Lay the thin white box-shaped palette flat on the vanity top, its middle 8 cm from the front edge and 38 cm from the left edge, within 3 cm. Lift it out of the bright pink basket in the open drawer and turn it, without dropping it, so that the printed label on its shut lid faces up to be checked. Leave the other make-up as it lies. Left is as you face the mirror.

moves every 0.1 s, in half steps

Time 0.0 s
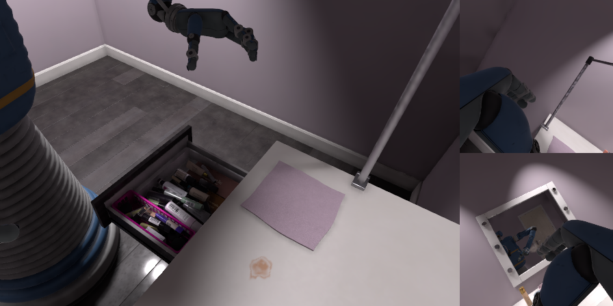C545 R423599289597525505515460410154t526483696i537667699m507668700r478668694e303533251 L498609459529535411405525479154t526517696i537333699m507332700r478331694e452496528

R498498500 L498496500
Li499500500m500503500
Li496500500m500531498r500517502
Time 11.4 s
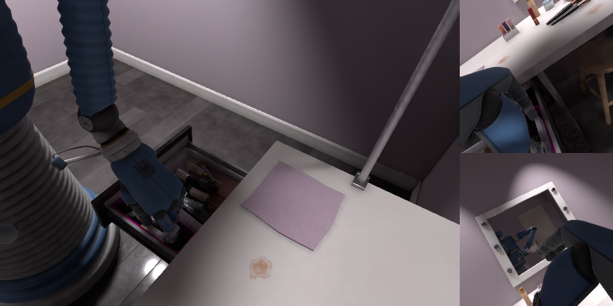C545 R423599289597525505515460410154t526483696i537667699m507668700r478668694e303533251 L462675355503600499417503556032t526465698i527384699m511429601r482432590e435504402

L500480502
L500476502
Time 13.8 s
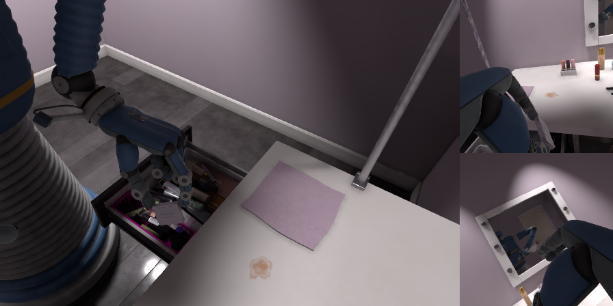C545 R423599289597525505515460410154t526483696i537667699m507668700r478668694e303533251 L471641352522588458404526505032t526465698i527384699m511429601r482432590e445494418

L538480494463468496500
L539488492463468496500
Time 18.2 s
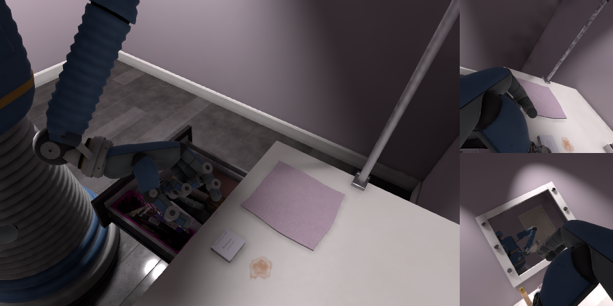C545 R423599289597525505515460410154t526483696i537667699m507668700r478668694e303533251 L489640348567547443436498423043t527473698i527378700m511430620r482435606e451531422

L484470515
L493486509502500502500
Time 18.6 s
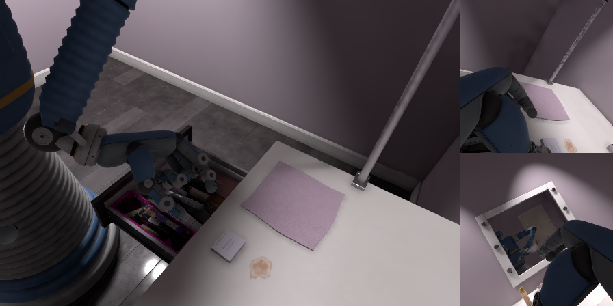C545 R423599288597525505515460410154t526483696i537667699m507668700r478668694e303533251 L486636351565552445436498423043t527473698i527378700m511430620r482435606e452527423

hold
hold
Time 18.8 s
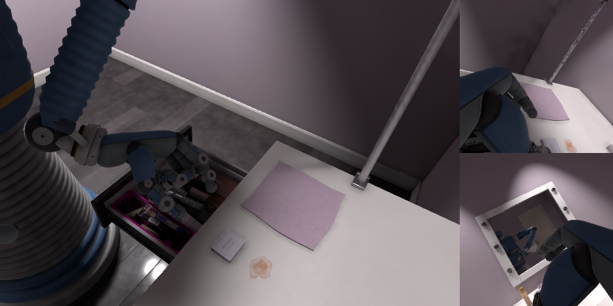C545 R423599289597525505515460410154t526483696i537667699m507668700r478668694e303533251 L486636351565552445436498423043t527473698i527378700m511430620r482435606e452527423

hold
hold
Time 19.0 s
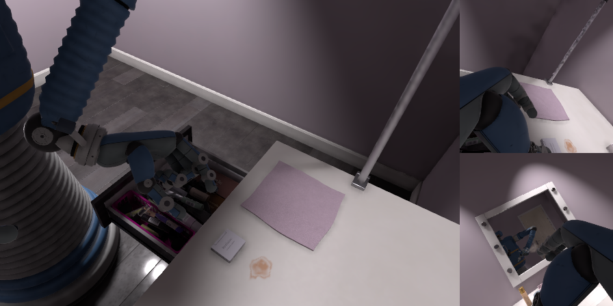C545 R423599289597525505515460410154t526483696i537667699m507668700r478668694e303533251 L486636351565552445436498423043t527473698i527378700m511430620r482435606e452527423

hold
hold
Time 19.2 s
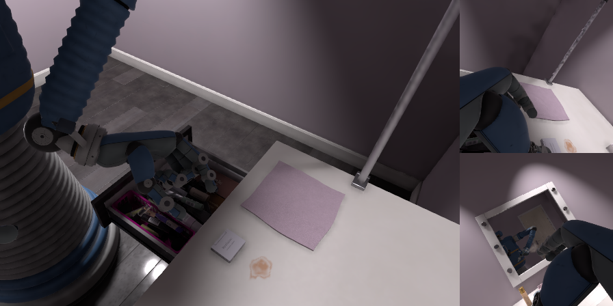C545 R423599289597525505515460410154t526483696i537667699m507668700r478668694e303533251 L486636351565552445436498423043t527473698i527378700m511430620r482435606e452527423

done
